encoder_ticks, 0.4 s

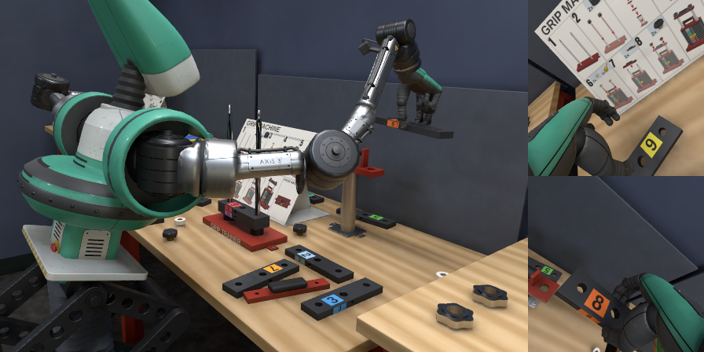R joints 101 29 -30 68 41 -105 14, 675 -289 342, -3 0 -100, 100 -4 -3, 43, tips 16 21 124, 24 79 125, 6 79 125, -10 42 56, -22 42 51. L joints 56 111 -52 124 82 -39 28, 462 422 92, 0 0 -100, -100 -1 0, 64, tips 15 -7 124, 24 -86 125, 6 -87 125, -10 -40 66, -21 -39 59. Torso joints 137. Base. Camera -218 -937 483, 57 78 -25, 81 -58 2
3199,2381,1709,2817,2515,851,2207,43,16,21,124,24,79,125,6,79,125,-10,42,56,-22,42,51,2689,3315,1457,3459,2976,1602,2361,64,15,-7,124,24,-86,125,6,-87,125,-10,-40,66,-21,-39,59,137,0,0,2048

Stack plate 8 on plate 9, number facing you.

3356,2340,1653,2791,2567,748,2262,28,19,55,112,22,60,122,6,62,120,-11,42,57,-22,42,51,2691,3319,1456,3461,2979,1604,2359,64,15,-7,124,24,-86,125,6,-86,125,-10,-40,66,-21,-39,59,136,0,0,2048
